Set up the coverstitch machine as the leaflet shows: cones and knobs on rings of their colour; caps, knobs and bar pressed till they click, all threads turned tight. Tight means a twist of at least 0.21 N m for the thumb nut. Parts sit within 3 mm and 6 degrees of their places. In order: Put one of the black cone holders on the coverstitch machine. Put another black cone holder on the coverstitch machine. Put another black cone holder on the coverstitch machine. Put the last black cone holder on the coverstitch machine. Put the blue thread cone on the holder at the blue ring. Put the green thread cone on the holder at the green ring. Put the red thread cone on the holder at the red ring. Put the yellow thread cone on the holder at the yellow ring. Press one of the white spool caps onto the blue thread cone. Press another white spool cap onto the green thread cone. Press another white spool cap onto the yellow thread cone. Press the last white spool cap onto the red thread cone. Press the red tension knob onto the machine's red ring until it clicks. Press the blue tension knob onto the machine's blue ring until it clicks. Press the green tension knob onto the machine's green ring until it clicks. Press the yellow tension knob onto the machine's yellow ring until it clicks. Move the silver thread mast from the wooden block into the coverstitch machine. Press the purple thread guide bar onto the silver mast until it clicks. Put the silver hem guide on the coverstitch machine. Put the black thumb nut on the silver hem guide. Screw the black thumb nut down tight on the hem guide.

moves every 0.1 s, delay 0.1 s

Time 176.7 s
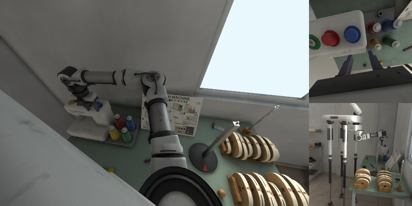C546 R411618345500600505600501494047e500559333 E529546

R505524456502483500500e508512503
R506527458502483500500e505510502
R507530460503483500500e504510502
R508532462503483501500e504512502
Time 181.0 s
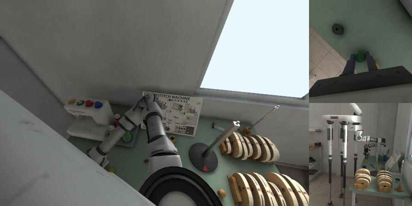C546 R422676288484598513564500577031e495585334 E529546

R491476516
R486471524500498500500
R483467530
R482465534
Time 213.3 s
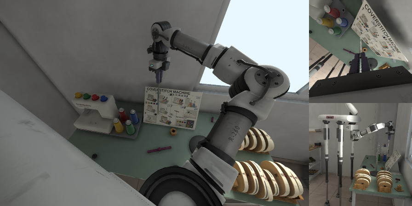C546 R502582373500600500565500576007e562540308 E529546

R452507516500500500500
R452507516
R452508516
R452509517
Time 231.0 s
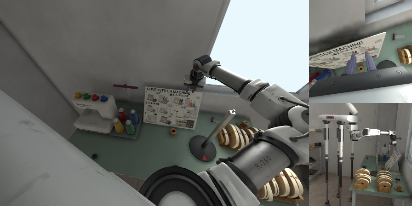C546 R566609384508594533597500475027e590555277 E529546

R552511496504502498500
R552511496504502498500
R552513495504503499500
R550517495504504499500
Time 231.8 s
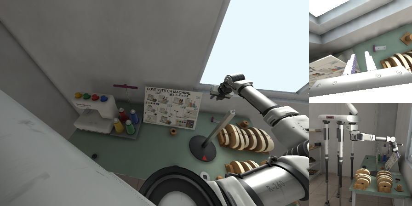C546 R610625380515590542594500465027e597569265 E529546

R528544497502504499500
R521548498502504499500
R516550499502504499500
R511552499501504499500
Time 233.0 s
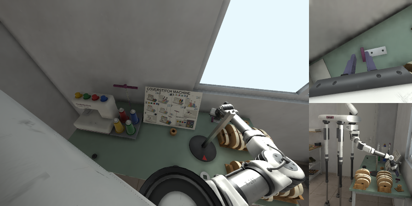C546 R625671378521588542589500455027e594594269 E529546

hold
hold
R503510499
R506520498501500500500
R504522499
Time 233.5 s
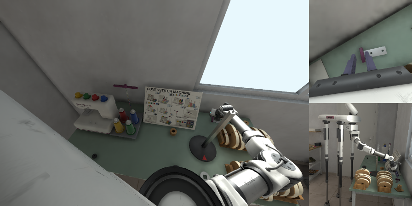C546 R626676378521588543589500455027e594596270 E529546

R501516500
R500509500
hold
hold
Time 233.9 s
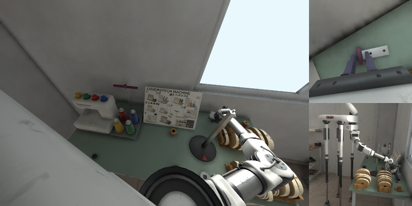C546 R627680378521588543589500455027e593599270 E529546

R499500500500500500473
hold
hold
hold
hold
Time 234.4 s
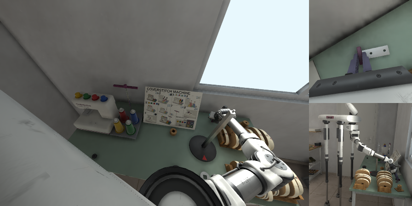C546 R627680378521588543589500455012e593599270 E529546

hold
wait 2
R500487500
R500472500
R500458500500498499500
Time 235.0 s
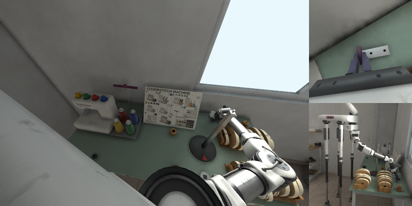C546 R626675378522588543589500455011e594596269 E529546

R499450499500497500500
R497447499500497500500
R494446499500497500500
R490447498500496500500
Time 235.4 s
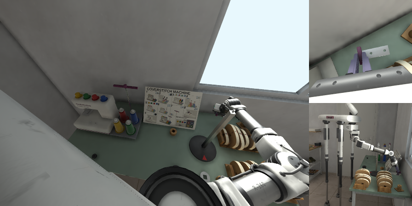C546 R625652377520587544591500459011e597584264 E529546

R486448497500496500500
R482450495500496500500
R476452494499495500500
R469457492499495501500
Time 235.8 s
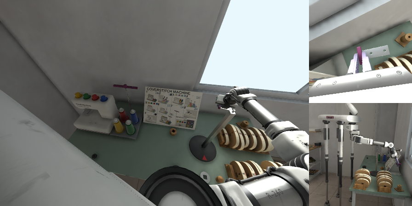C546 R617630375518587545594499465011e598572259 E529546

R463463491500496501500
R458470489500496500500
R453477489500495500500
R449484489500496501500
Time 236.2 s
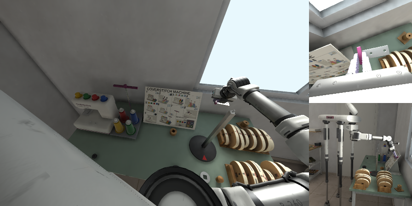C546 R599617371514587546596499471011e598562254 E529546

R447490489500497501500
R447494489500497500500
R447496489500497500500
R446497490499497501500
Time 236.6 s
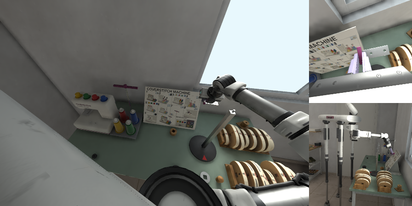C546 R576613366512587547597500475011e597557253 E529546

R446499490499498501500
R446500491
R447500491500499500500
R447500491
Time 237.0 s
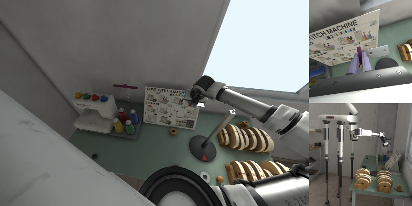C546 R552613362511588547597500477011e595553260 E529546

R447500492500499500500
R446500492
R446500493
R447501493499499500500
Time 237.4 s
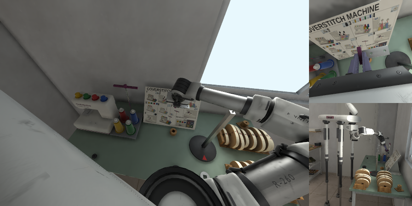C546 R528613359511587547598500478011e590549273 E529546

R447502493e485504542
R447502493e482513546
R447502493e475507547
R446502493
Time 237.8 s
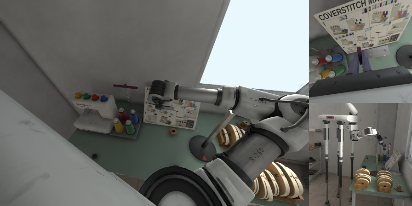C546 R505614356510588547598500479011e580551293 E529546

R447503493
R447504493
R447504493
R447505493500499500500
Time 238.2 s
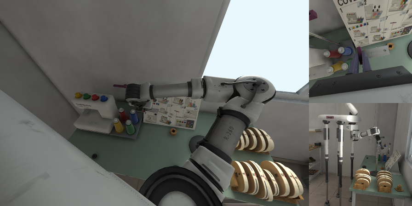C546 R481615353510588547598500479011e563549312 E529546

R447507493
R447509496500499500500
R448512498
R448513499500498501500
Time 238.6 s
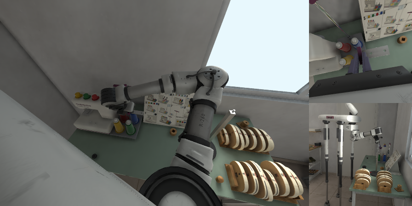C546 R461619352510588547598499480011e546550323 E529546

R448514501
R448514503500499500500
R448515504
R449515505500499500500
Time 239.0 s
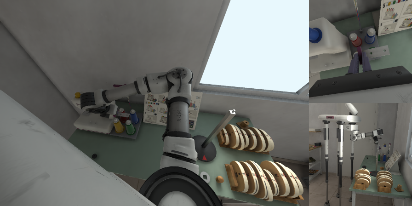C546 R435626353509588547598500481011e517556332 E529546

R449515505
R449515506
R449515506
R448515507
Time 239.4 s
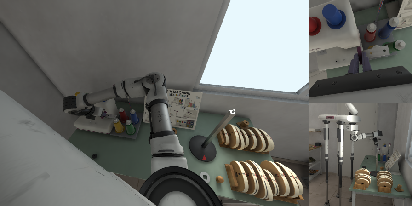C546 R412632355509588547598500482011e495563333 E529546

R449516507
R449516507
R449516508
R452516508
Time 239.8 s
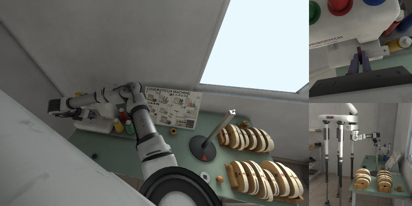C546 R390640358509588547598499482011e473571328 E529546

R457515507
R468511505
R480507504
R491503503
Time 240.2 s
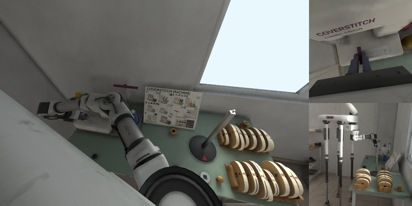C546 R375645360509588547598500482011e458577320 E529546

R497502502
hold
hold
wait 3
R499507500
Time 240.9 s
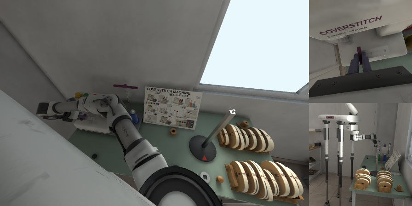C546 R375645360508588547598500482011e457578319 E529546

R498515500
R498516500
R499512501
R499507500
